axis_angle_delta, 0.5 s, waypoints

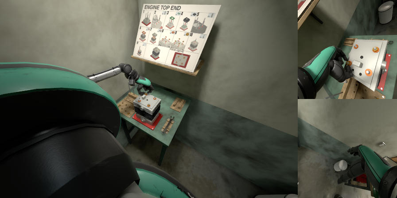R 378 -440 493, 0 0 -100, 100 0 0, 96, tips 15 -12 123, 21 106 124, 4 106 125, -13 107 122, -28 104 102. L 410 412 188, 0 1 -100, -85 52 1, 10, tips 18 -29 106, 17 -65 108, 6 -43 74, -10 -40 66, -21 -39 59. Base. Head 43 45. Camera 64 56 641, 51 48 -71, 68 -73 -1

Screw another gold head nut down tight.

right position: 0.0 0.0 0.0
left position: -0.2 0.1 0.1; rotation: -0.01 -0.02 1.00 28.4; gripper: 0.2; thumb: 0.0 -0.5 0.0; index: 0.1 0.5 0.0; middle: 0.0 -0.1 0.0; ring: 0.0 0.0 0.0; little: -0.1 0.0 -0.1
base: 0.0 0.0 0.0
